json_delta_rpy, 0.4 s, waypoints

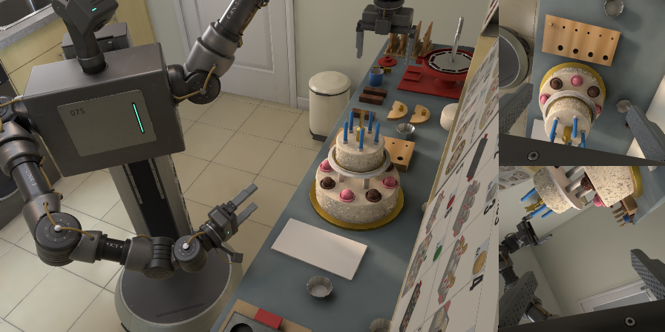R 364 320 961, -48 86 18, -36 0 -93, 110. L 213 725 1203, 0 0 -100, 65 76 0, 110. Base. Camera 1135 226 1758, -74 10 -66, 22 97 -10

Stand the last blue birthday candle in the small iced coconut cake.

{"done": true}
